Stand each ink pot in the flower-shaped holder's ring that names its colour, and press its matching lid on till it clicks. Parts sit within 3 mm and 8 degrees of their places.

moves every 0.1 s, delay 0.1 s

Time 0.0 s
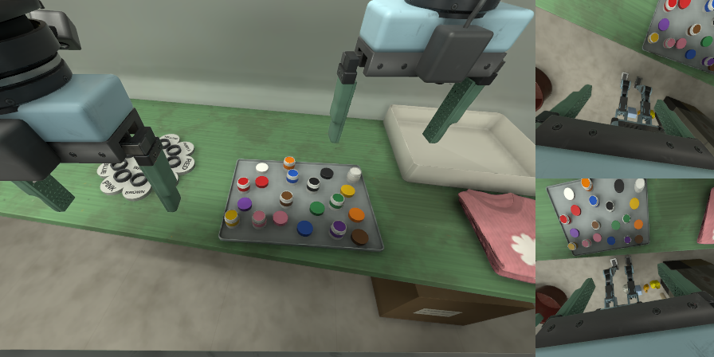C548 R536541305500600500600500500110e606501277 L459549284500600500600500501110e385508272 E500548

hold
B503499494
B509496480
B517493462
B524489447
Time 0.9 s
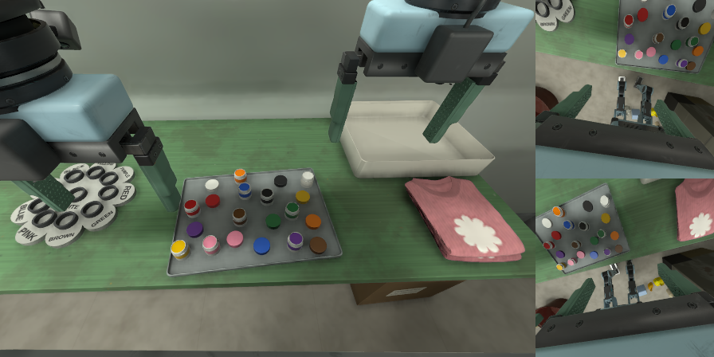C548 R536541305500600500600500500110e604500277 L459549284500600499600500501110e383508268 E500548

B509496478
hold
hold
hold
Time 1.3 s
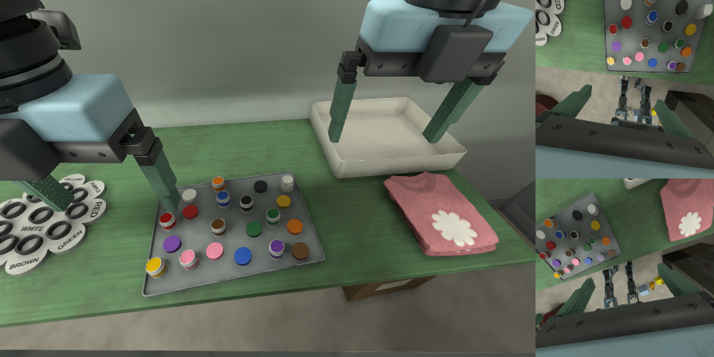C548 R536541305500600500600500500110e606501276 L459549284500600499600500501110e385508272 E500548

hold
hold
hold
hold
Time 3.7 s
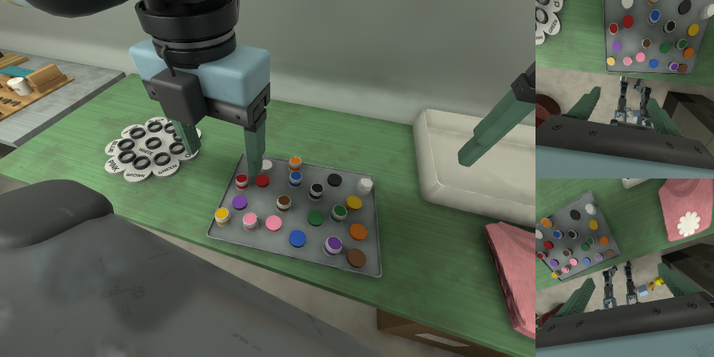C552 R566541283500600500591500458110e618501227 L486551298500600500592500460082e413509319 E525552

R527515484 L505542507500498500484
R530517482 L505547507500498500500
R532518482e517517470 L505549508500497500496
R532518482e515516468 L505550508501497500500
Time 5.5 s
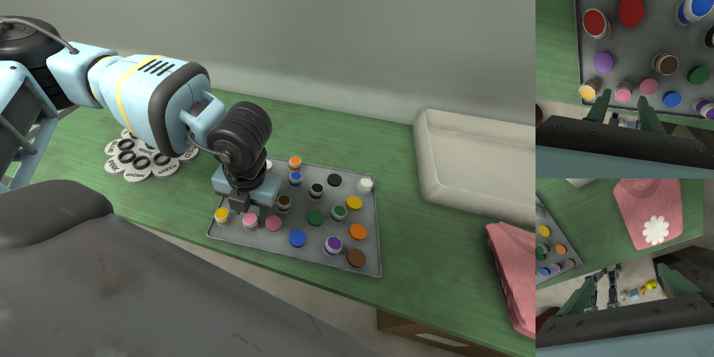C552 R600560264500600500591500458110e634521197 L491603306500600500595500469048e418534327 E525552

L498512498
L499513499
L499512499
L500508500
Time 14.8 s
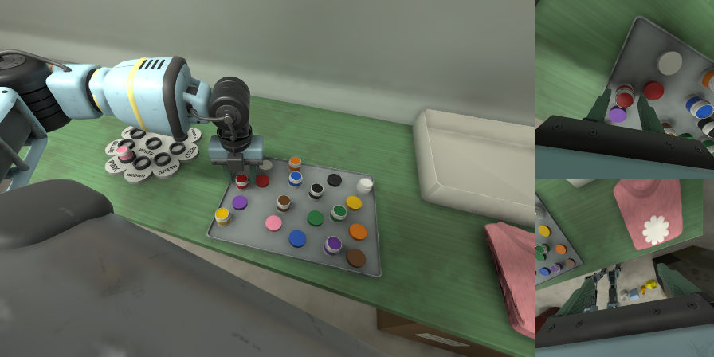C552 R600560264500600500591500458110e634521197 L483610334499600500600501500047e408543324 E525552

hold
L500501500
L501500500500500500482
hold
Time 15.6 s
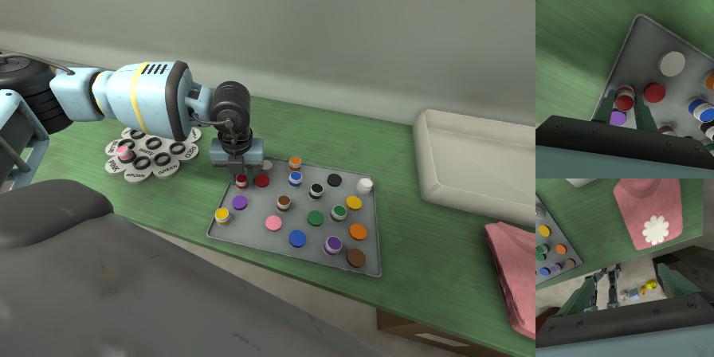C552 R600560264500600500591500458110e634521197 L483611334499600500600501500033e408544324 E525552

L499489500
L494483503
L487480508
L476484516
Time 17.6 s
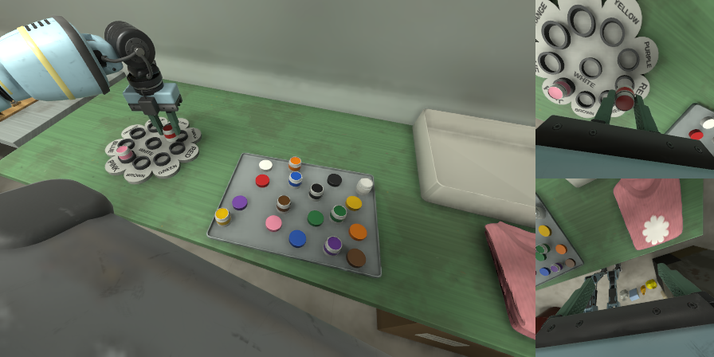C552 R600560264500600500591500458110e634521197 L431598366499600500600501500033e382540308 E525552

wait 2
L500505500
L500511500
L500517500
L501518500
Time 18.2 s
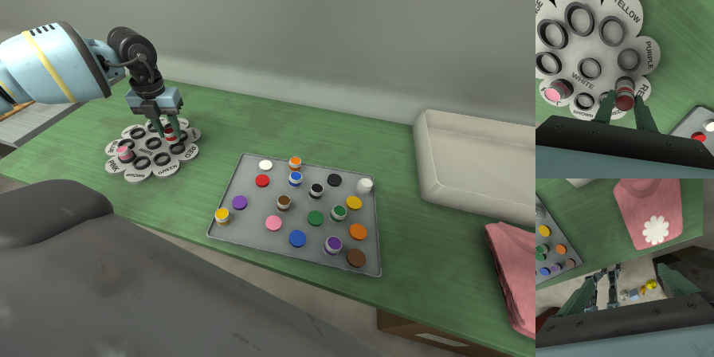C552 R600560264500600500591500458110e634521197 L431600366499600500600501500033e382540308 E525552

L500516500
L500513500
L500511500
L500508500
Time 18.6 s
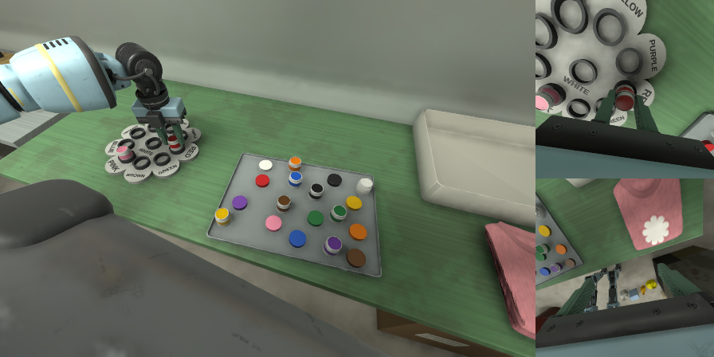C552 R600560264500600500591500458110e634521197 L431608366499600500600501500033e383542308 E525552

L500504500
hold
hold
L500500500500500500514
hold
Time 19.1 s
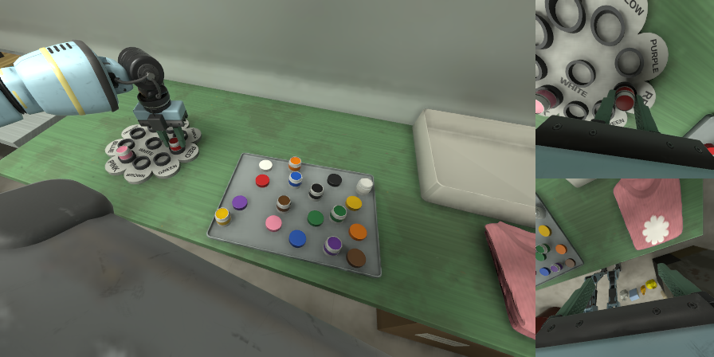C552 R600560264500600500591500458110e634521197 L432609366499600500600501500033e383543308 E525552

hold
hold
L500498500e499495499
L500492500
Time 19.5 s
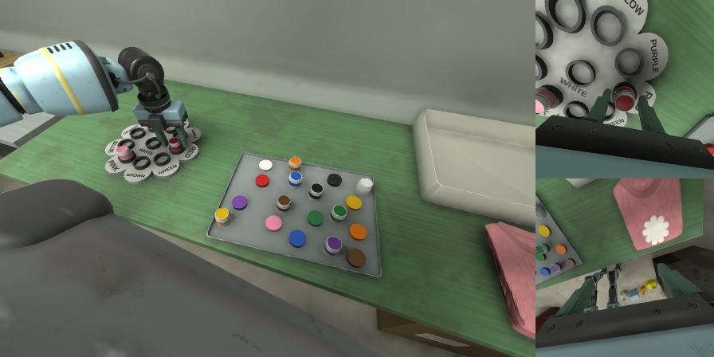C552 R600560264500600500591500458110e634521197 L432609366499600500600501500047e383543308 E525552

L501484499
L503477496
L509478487
L518487474
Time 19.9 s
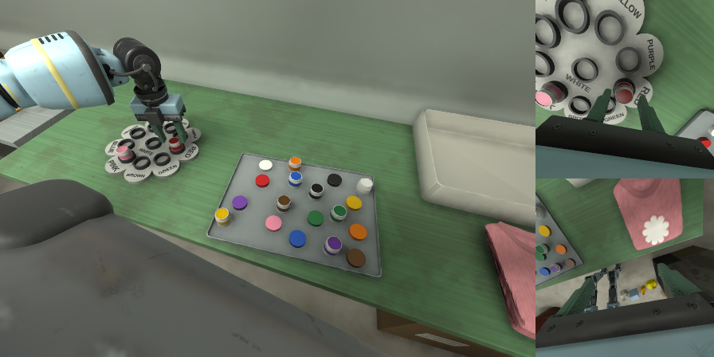C552 R600560264500600500591500458110e634521197 L432603366499600500600501500047e382540308 E525552

L526495464
L529499460
L530501458
L530501458
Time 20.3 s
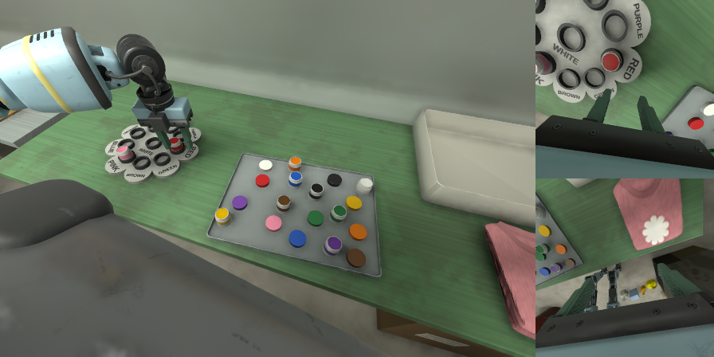C552 R600560264500600500591500458110e634521197 L441599354499600500600501500047e381540307 E525552

L531501458e506497506
L531501458
L531500458
L531500457
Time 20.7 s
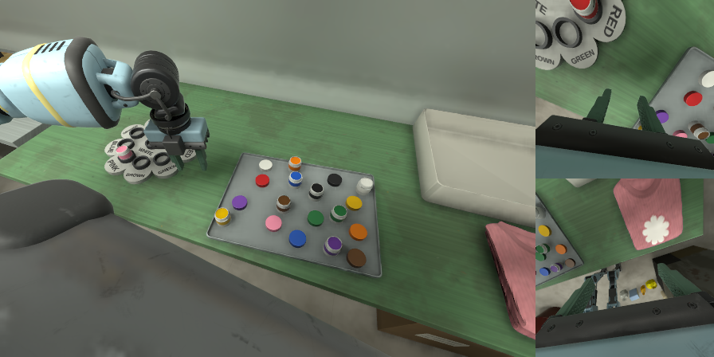C552 R600560264500600500591500458110e634521197 L455599334500600500600500500047e383539309 E525552

L529502460
L527504463
L523506468e524499515
L518507476
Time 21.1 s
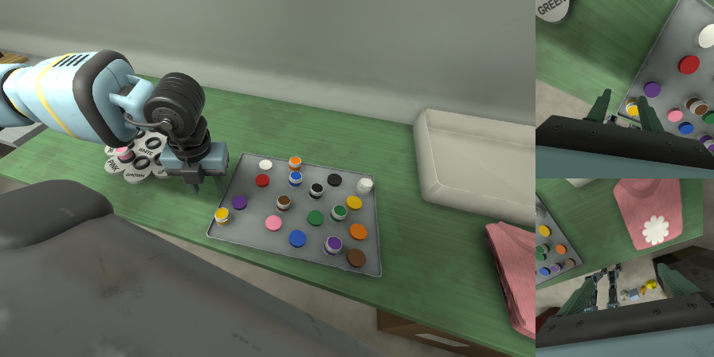C552 R600560264500600500591500458110e634521197 L468600317500600500600500500047e392540315 E525552

L512507484
L507506490
L503503495
hold
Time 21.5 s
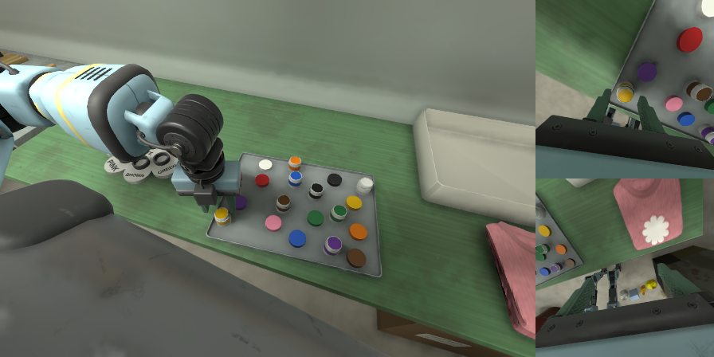C552 R600560264500600500591500458110e634520197 L474603309500600500600500500047e398540319 E525552

hold
hold
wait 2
L500504500
L500509500
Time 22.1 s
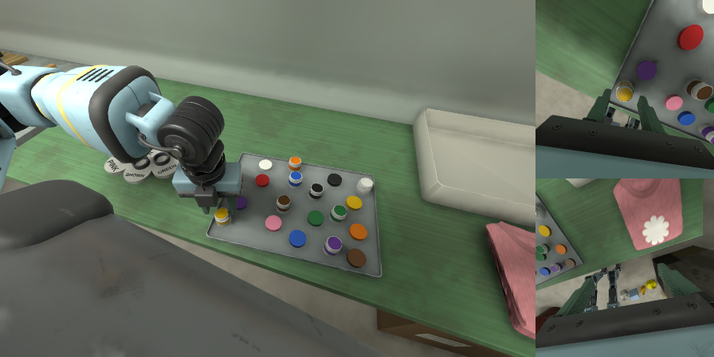C552 R600560264500600500591500458110e634520197 L474603309500600500600500500047e398540319 E525552

L500513500
L500514500
L501511500
L500508500
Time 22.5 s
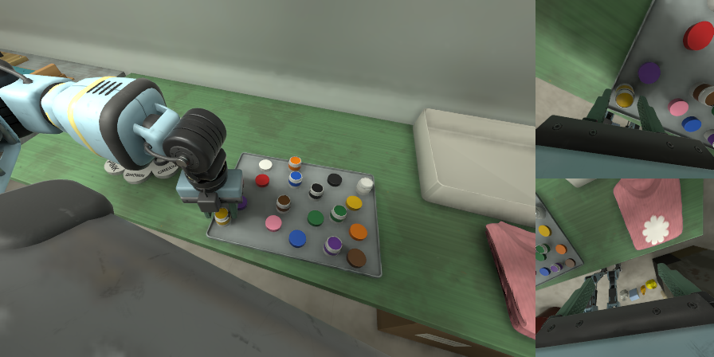C552 R600560264500600500591500458110e634520197 L474608308500600500600500500047e399542320 E525552

L500505500
L500503500
hold
hold
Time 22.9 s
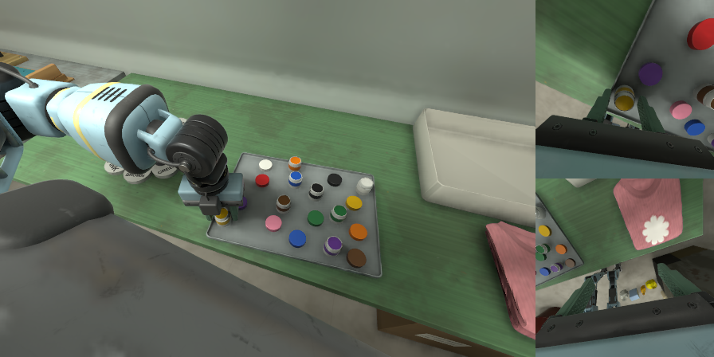C552 R600560264500600500591500458110e634520197 L474610308500600500600500500047e399544320 E525552

L500500500500500500482
hold
hold
hold
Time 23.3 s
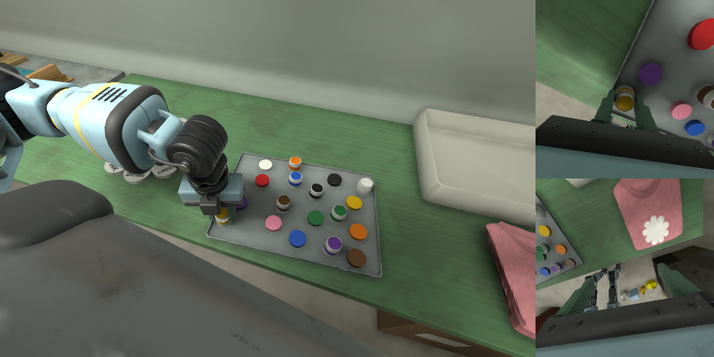C552 R600560264500600500591500458110e634520197 L474610308500600500600500500033e399544320 E525552

L500499500
L500494500500500500495
L499489501
L495483507
L491481514
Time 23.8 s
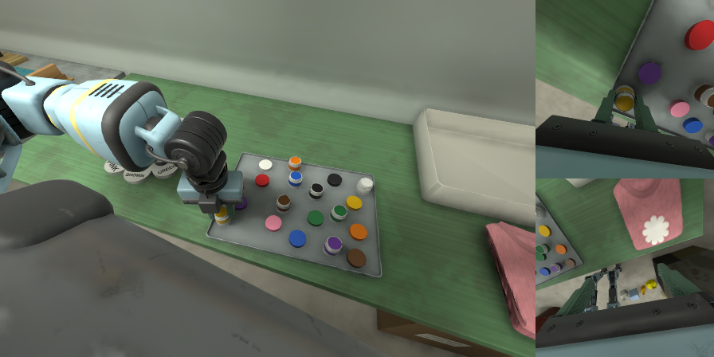C552 R600560264500600500591500458110e634520197 L474608309500600500600500500033e399543319 E525552

L484485525
L477491535500499501500e478493486
L473494541
L472494544500498500500
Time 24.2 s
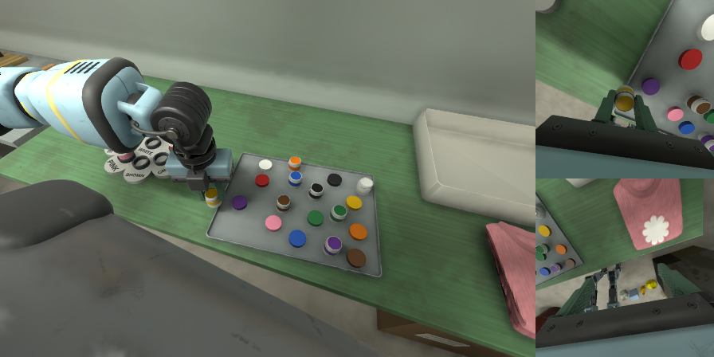C552 R600560264500600500591500458110e634521197 L467602319500600500600500500033e391540315 E525552

L472495543
L472495544501498500500
L471494544
L471494544
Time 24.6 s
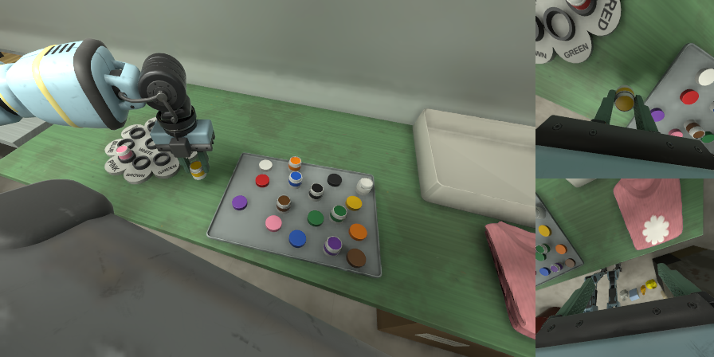C552 R600560264500600500591500458110e634521197 L455600337500600500600500503033e384540310 E525552

L472494543500498500500
L472494544e501496501
L472495544501498501500e505495504
L472495545501498501500
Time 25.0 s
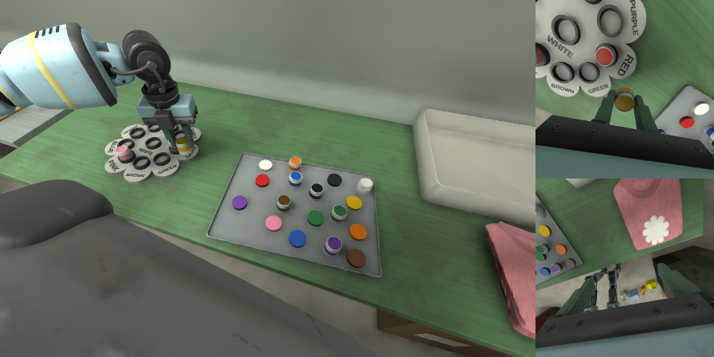C552 R600560264500600500591500458110e634521197 L444598354500600499600500505033e383539308 E525552

L473496544
L473497543500499500500
L475497540501498500500
L477499537501498500500
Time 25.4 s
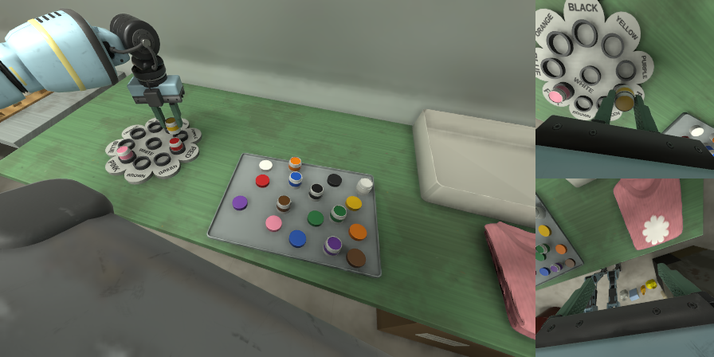C552 R600560264500600500591500458110e634521197 L430596375499600499600501507033e387539312 E525552

L482503529
L486506522500499500500
L492505514
L496503508
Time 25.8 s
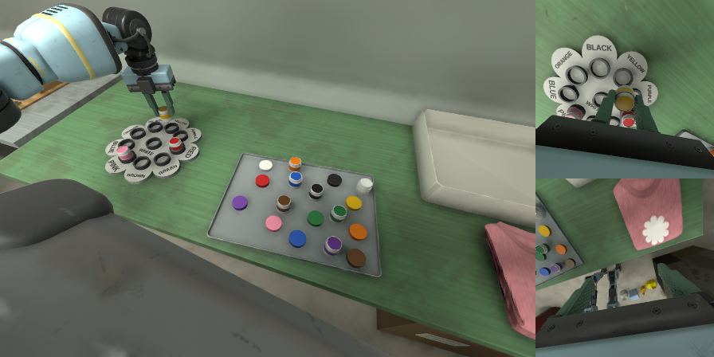C552 R600560264500600500591500458110e634521197 L422597388499600499600501509033e393540317 E525552

L499501503
L500500501
hold
hold
hold
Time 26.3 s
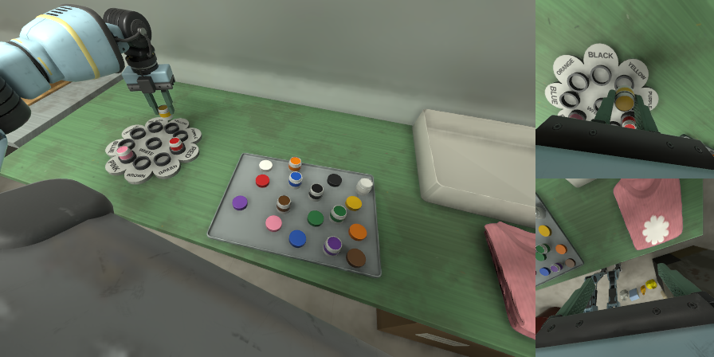C552 R600560264500600500591500458110e634521197 L420598390499600500600501510033e395540318 E525552

L500505500
L499511501
L499517501
L500519501501499500500
L500517500
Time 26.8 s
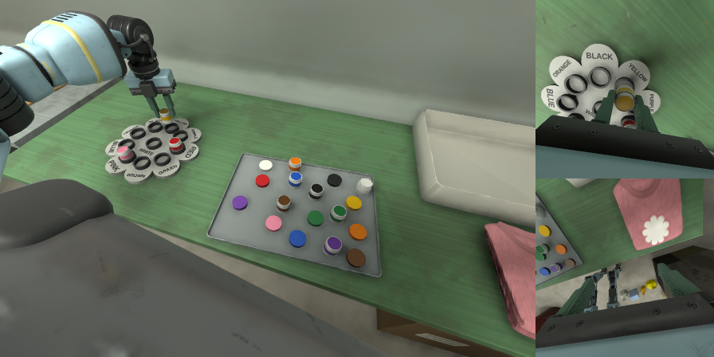C552 R600560264500600500591500458110e634521197 L420602390499600500600501509033e396542318 E525552

L500513500
L500510500
L500508500
L500504500
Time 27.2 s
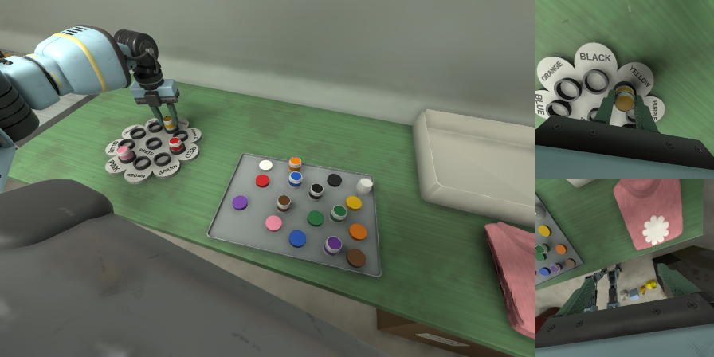C552 R600560264500600500591500458110e634521197 L420608390499600500599501510033e396544318 E525552

hold
hold
L500500500500500500514
hold
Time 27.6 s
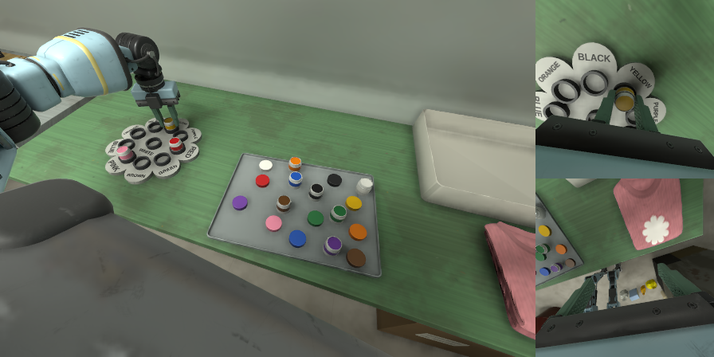C552 R600560264500600500591500458110e634521197 L420609390499600500599501510033e396544318 E525552

hold
hold
hold
L500495500e500494501
L500489499
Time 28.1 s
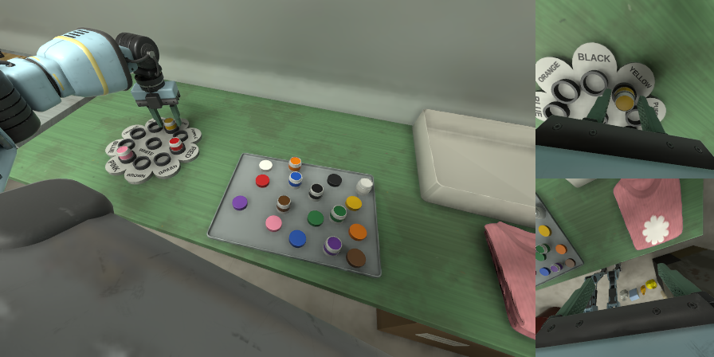C552 R600560264500600500591500458110e634521197 L420609390499600500599501510047e396544318 E525552

L503479499
L508475496
L522482491
L536492485499499501500
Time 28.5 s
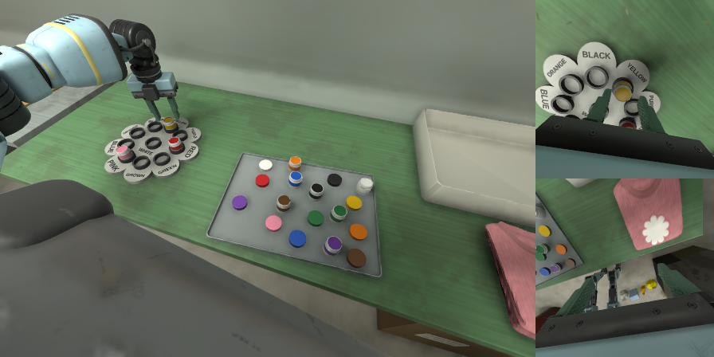C552 R600560264500600500591500458110e634521197 L421603390499600501599501510047e395540317 E525552

L545497481499498501500
L547499480500498500500
L547500479500498499500
L549501479500498499500
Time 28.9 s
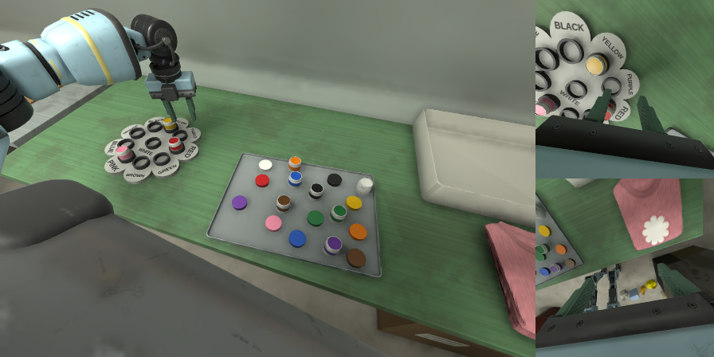C552 R600560264500600500591500458110e634521197 L437599383498600500599502512047e397539318 E525552

L549501479500498500500e518495509
L549501479500498500500e519496509
L548499479500498500500e522498510
L547501479499498500500e525501510
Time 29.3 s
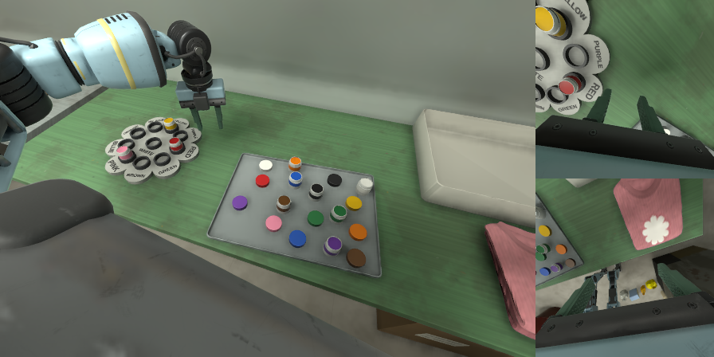C552 R600560264500600500591500458110e634521197 L460599373499600501599501516047e404538322 E525552

L549499479499498499500e528499510
L548501479499497500500
L548501479500498500500
L548500480500498499500
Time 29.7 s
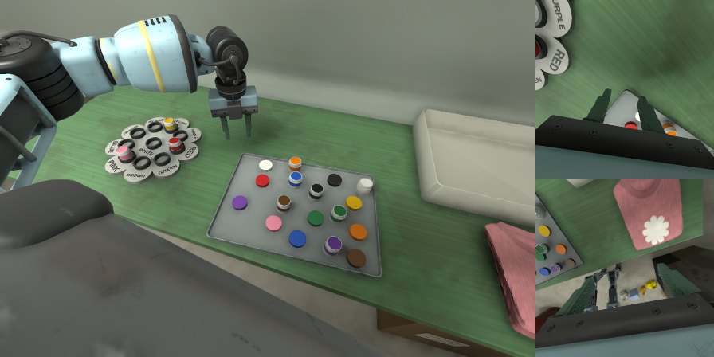C552 R600560264500600500591500458110e634521197 L478600366499600500598501519047e415539326 E525552

L549500479500498499500
L547500480500498500500
L544502481500498500500
L539504483500498500500e532498501
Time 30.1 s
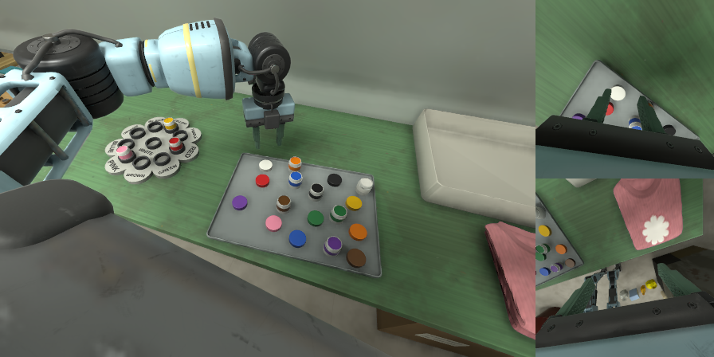C552 R600560264500600500591500458110e634521197 L502600356499600500598501522047e431539329 E525552

L531507486500498500500
L523507490
L515507494500499499500
L508504497
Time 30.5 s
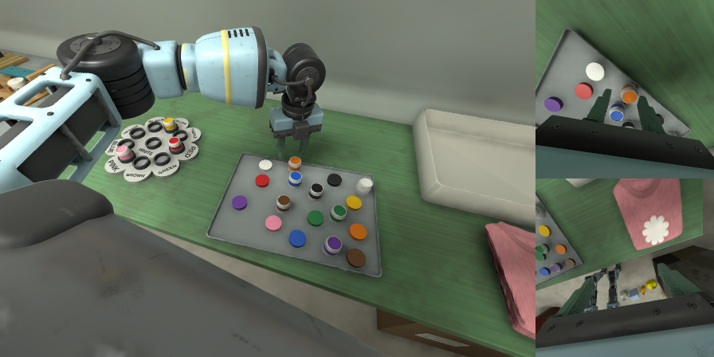C552 R600560264500600500591500458110e634521197 L515602350499600500597501525047e443539330 E525552

L503502499
hold
L500500500
hold
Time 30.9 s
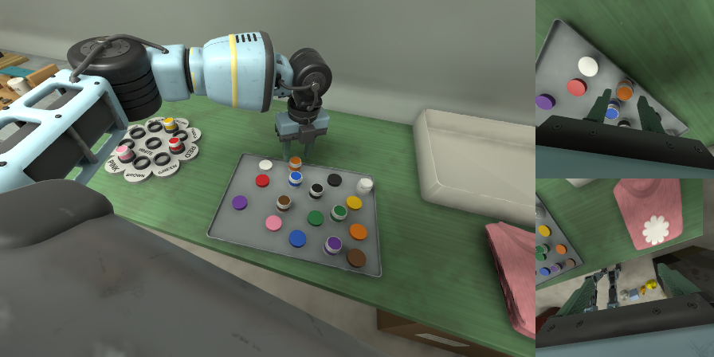C552 R600560264500600500591500458110e634521197 L518603349500600500597500525047e444540329 E525552

hold
L500504500
L500509501
L500513501
L500514501
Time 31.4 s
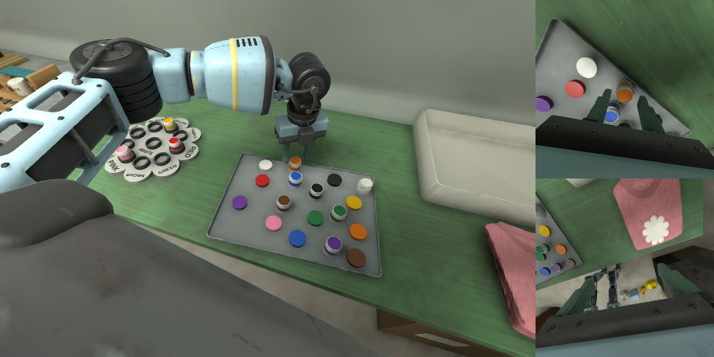C552 R600560264500600500591500458110e634521197 L518605349500600500597500525047e444541329 E525552

L500513500
L500509500
L500505500
hold
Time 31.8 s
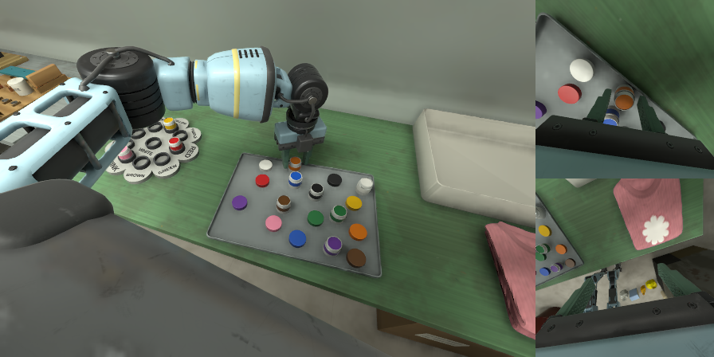C552 R600560264500600500591500458110e634521197 L518610350500600500597500525047e445544329 E525552

hold
L500500500500500501482
hold
hold
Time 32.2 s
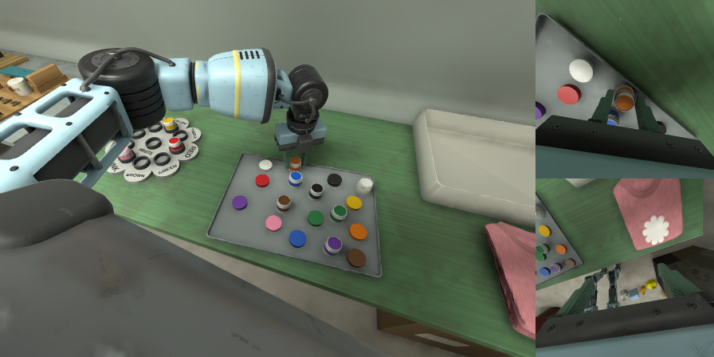C552 R600560264500600500591500458110e634521197 L518611350499600500597501525033e445544329 E525552

hold
L500499500
L500495500500500500495
L500488500
L499479500
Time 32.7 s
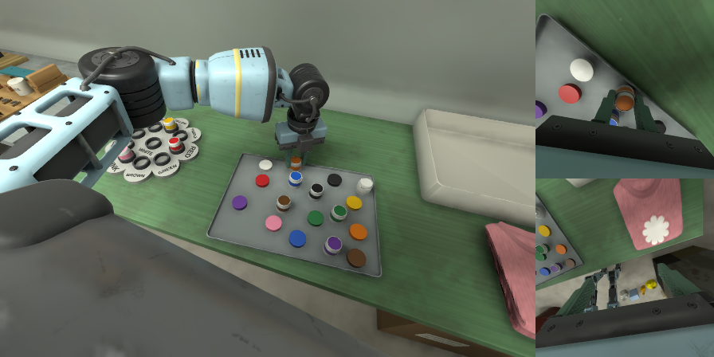C552 R600560264500600500591500458110e634521197 L518610350499600500597501525033e445544329 E525552

L496473501
L483475505
L468481509
L456490513
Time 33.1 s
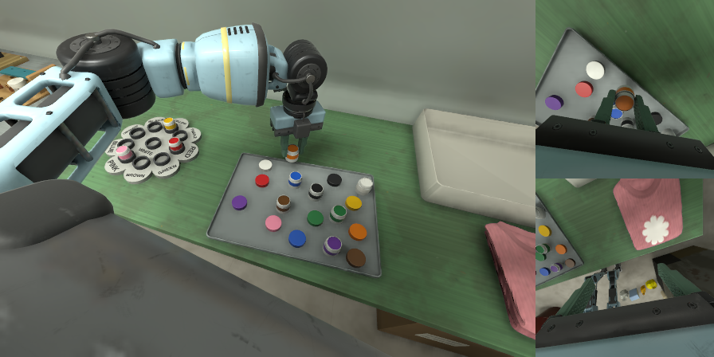C552 R600560264500600500591500458110e634521197 L513600351499600500597501525033e442539330 E525552

L451496514
L449498515
L450498514e457498492
L449498514e459497490
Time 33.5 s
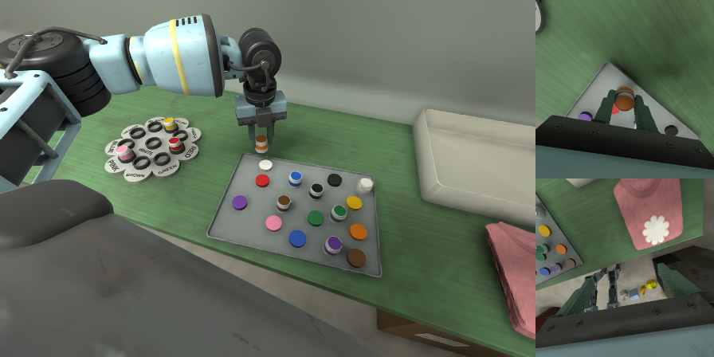C552 R600560264500600500591500458110e634521197 L492597357499600500597501525033e424538328 E525552

L449499514e462499489
L449499515e465500488
L450499515e466500486
L450497515
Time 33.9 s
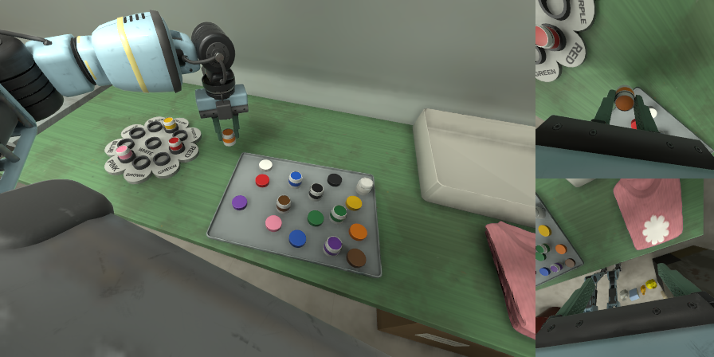C552 R600560264500600500591500458110e634521197 L473597362499600500597501525033e407537323 E525552

L449498515
L450499514
L449498514
L449498515
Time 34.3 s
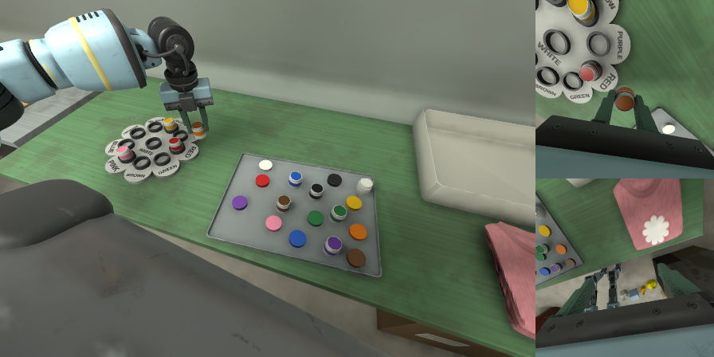C552 R600560264500600500591500458110e634521197 L451597368499600500597501525033e394538317 E525552

L450498515
L450499515
L449499515
L449499514e488498490
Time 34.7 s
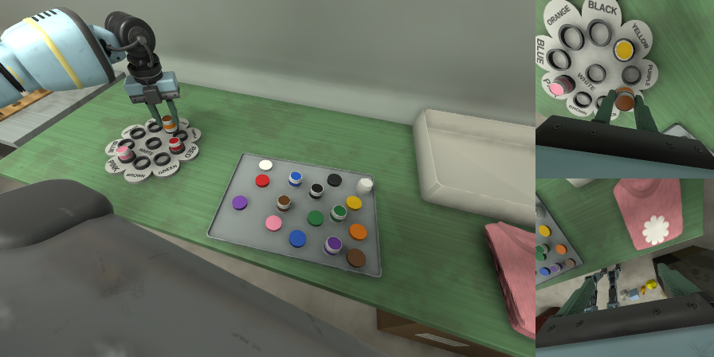C552 R600560264500600500591500458110e634521197 L429596374499600500597501525033e386539311 E525552

L450498514e490497490
L454499513501500500500e493499494
L459501512
L466504510
